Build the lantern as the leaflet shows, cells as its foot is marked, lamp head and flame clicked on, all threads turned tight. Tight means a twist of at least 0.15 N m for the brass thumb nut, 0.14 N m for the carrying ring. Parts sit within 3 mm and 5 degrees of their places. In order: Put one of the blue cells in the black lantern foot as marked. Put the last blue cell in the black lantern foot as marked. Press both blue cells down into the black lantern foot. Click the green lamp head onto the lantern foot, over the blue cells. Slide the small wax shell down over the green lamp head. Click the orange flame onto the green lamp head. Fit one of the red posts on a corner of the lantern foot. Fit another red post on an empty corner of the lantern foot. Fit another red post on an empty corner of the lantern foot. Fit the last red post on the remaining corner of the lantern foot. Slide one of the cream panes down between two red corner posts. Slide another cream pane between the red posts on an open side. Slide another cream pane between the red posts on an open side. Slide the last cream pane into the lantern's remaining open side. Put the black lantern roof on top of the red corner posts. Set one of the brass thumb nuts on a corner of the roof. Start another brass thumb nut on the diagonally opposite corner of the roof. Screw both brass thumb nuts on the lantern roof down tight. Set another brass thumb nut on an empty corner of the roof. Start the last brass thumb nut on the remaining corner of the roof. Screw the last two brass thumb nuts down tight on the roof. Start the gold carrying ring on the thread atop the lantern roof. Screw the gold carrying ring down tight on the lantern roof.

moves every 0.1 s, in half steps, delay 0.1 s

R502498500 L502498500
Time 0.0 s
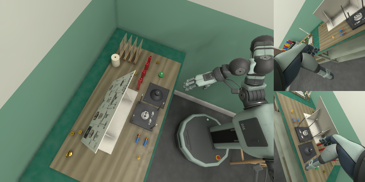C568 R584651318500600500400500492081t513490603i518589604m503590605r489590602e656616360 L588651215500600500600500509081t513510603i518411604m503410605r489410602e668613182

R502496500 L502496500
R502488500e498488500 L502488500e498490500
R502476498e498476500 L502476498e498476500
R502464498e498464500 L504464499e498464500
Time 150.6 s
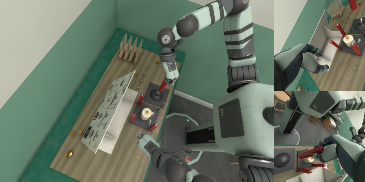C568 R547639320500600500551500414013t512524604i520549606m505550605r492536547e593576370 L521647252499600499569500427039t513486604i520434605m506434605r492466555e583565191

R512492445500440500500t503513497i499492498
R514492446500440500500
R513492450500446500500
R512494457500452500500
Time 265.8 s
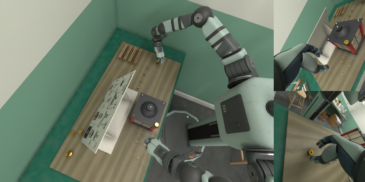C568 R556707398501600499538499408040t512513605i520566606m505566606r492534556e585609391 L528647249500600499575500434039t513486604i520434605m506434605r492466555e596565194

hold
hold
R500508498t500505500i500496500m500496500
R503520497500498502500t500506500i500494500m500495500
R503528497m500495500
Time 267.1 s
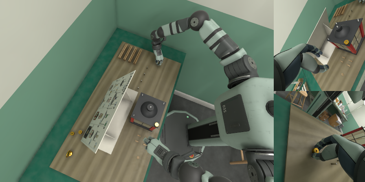C568 R556715398500600499539499408016t512523606i520552606m506552606r492534556e584615391 L528647249500600499575500434039t513486604i520434605m506434605r492466555e596565194

Rt502518494i499494498m499495497
Ri498493498m500493497r500500497
Ri498492497
Ri498491497r500500498
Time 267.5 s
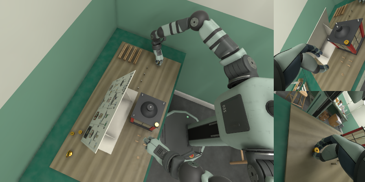C568 R556715398500600499539499408014t513526604i520553606m505553605r492534553e584615391 L528647249500600499575500434039t513486604i520434605m506434605r492466555e596565194

Rr500500498
R500496498 L502500498500498500500
R500486498r500500498 L505504505500492500500
R501472496 L508508512500484502500
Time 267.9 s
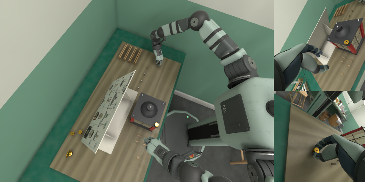C568 R556714398500600499539499408014t513526604i520553606m505553605r492534551e584614391 L528648249500600499577500436039t513486604i520434605m506434605r492466555e596565194

R499456487500496500500r500500498e495460487 L512514521502474502500
R493442476500492500500e487446475 L514518528502466502500
R484434451500482500500e476440460 L517524535502458502500
R474432431500474500500r500501499 L520526539501450504500
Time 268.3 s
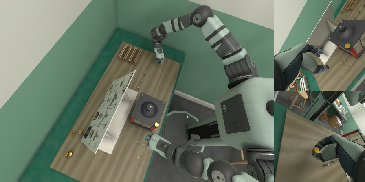C568 R554703393500600499545499411014t513526604i520553606m505553605r492534549e582604386 L531652255498600499589501455039t513486604i520434605m506434605r492466555e594561204

R469430417500468500500 L521528544501446504500
R466428413500466500500 L521528544501446504500
R466428413500466500500 L521530546501446504500e490500629
R467426411500466500500r500501499 L519530543501446504500e479516610
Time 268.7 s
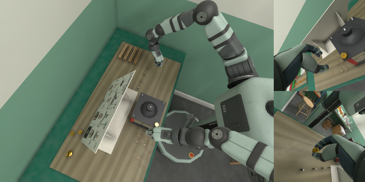C568 R547689376499600499565500424014t513526604i520553606m505553605r492535548e576591373 L534658265495600498600505492039t513486604i520434605m506434605r492466555e593558230

R467428411500466500500 L518526539503450503500e469526583
R465430408500466500500 L515522534503456503500e465532564
R462440403500464498500 L512518527502464502500e467530548
R461450399500462500500 L512514521500474502500e479526540
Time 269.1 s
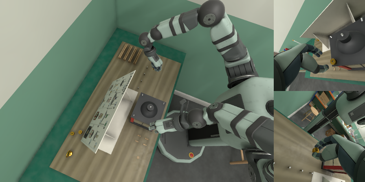C568 R539675357500600500582500443014t513526604i520553606m505553605r492535547e573583359 L537663273493600497597507524039t513486604i520434605m506434605r492466555e587564245

R460462395500460500500 L508508512500482502500e486518526
R458468392500458500500 L505504505e487512511
R457474392500458500500 L504502501502496500500
R458476392500460500500
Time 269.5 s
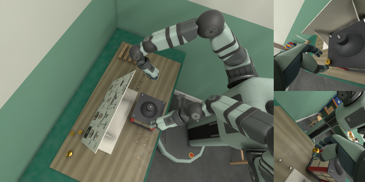C568 R529668336500600500595500469014t513526604i520553606m505553605r492535547e568584343 L538664275493600497594508532039t513486604i520434605m506434605r492466555e585566248

R463478401498462500500
R468482415498468502500 L502498498
R477494439500476502500e478538462
R486506460500484500500e481536475
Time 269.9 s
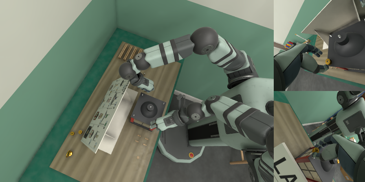C568 R522665318500600500600500492014t513526604i520553606m505553605r492535547e563590332 L538664274493600497594508532039t513486604i520434605m506434605r492466555e585566248

R494512480500492500500
R499512494
R502508500
hold
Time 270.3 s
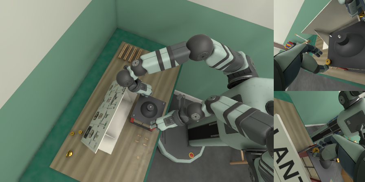C568 R521667316500600500600500496014t513526604i520553606m505553605r492535547e562593330 L538664274493600497594508532039t513486604i520434605m506434605r492466555e585566248

hold
hold
Rt503514496m499492497r499501499
hold
hold
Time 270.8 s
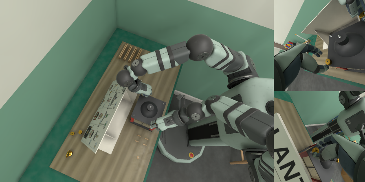C568 R521667316500600500600500496014t514526605i520553606m505552605r491536547e562593330 L538664274493600497594508532039t513486604i520434605m506434605r492466555e585566248

R502500498
R500502498502500502500
R500504500t500515495m500494497
R500504500
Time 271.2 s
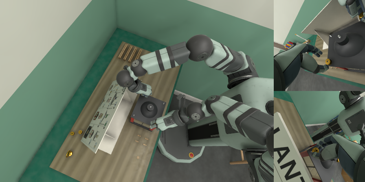C568 R520668316499600500600501496014t514526605i520553606m504552605r491536546e562593329 L538664274493600497594508532039t513486604i520434605m506434605r492466555e585566248

R502506498
R502506498
R504506499
R504508499
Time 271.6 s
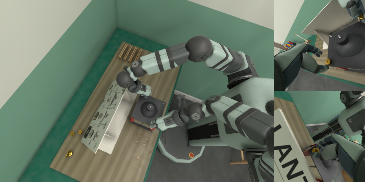C568 R520669316499600500600501496014t513526605i520553606m504552605r491536546e561593329 L538664274493600497594508532039t513486604i520434605m506434605r492466555e585566248

R502510500
R502498500
hold
hold
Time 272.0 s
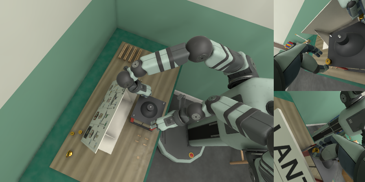C568 R520669316499600501600501496014t513526605i520552605m504552605r491536546e561594329 L538664274493600497594508532039t513486604i520434605m506434605r492466555e585566248

hold
hold
hold
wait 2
R502498500500500502500
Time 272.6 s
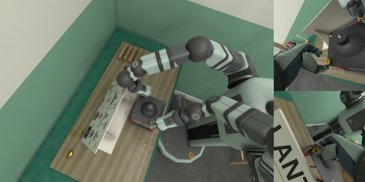C568 R520669316499600500600501496014t513526605i520552605m504552605r491536546e561593329 L538664274493600497594508532039t513486604i520434605m506434605r492466555e585566248

R502500500
R502502500
R502506498
R502510498
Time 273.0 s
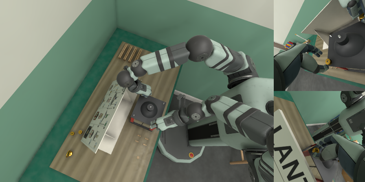C568 R520669316498600500600502496014t513526605i520552605m504552605r491536546e561593329 L538664274493600497594508532039t513486604i520434605m506434605r492466555e585566248

R502512498
R502498500t500515496m500495499
hold
hold
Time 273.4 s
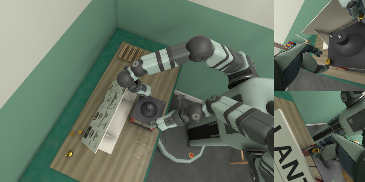C568 R520669316498600500600502496014t512526605i520552605m504553605r491536546e561593329 L538664274493600497594508532039t513486604i520434605m506434605r492466555e585566248

hold
hold
hold
R503502497
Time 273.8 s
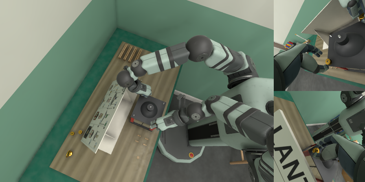C568 R520669316498600500600502496014t512526605i520552605m504553605r491536546e561593329 L538664274493600497594508532039t513486604i520434605m506434605r492466555e585566248

R501504494
R503504495
R505502495
R507502497
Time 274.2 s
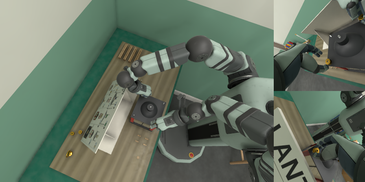C568 R520669316498600500600502496014t511526605i520552605m504553606r491536546e561593329 L538664275493600497594508532039t513486604i520434605m506434605r492466555e585566248

Rt502514495m501493497
R504500501
R504500501
R503498503
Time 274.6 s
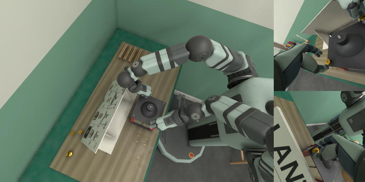C568 R521670316498600500600502496014t512526604i520552605m506553605r491536546e562593329 L538664275493600497594508532039t513486604i520434605m506434605r492466555e585566248

R502498502
R500498502
R498498500
hold
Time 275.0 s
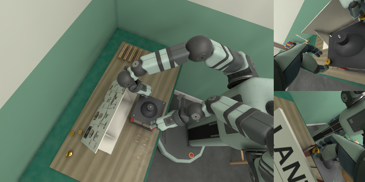C568 R520670316498600500600502496014t512526604i520552605m506553605r491536546e561593329 L538664274493600497594508532039t513486604i520434605m506434605r492466555e585566248

R498498498500500500500
R498498498t503514496m499492497
R499498496
R501498496
